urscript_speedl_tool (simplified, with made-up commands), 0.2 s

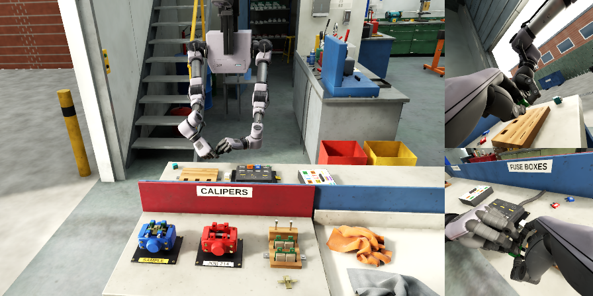R -58 802 1517, 58 73 38, 28 26 -92, 14, tips 14 26 108, 23 65 110, 5 45 62, -12 43 55, -28 40 51. L -49 785 1519, -78 60 -18, 52 78 34, 3, tips 14 -38 124, 21 -56 126, 5 -56 125, -11 -40 61, -27 -38 55. Base. Camera 884, -1 45 89, 100 3 0

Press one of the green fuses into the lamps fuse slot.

right: speedl(in_tool([0.003, -0.003, -0.041, 0.00, 0.00, 0.00]), a=5)
right: rq_move(215)
right: set_thumb([-0.002, -0.008, 0.003])
right: set_index([0.000, 0.010, 0.003])
right: set_middle([0.000, 0.000, 0.000])
right: set_ring([0.000, 0.000, 0.000])
right: set_little([0.000, 0.000, 0.000])
left: speedl(in_tool([-0.003, 0.000, -0.050, 0.00, 0.00, 0.00]), a=5)
left: rq_move(255)
left: set_thumb([0.000, 0.000, 0.000])
left: set_index([0.000, 0.000, 0.000])
left: set_middle([0.000, 0.000, 0.000])
left: set_ring([0.000, 0.000, -0.011])
left: set_little([0.000, 0.001, -0.006])
set_base([0.000, 0.000, 0.00])
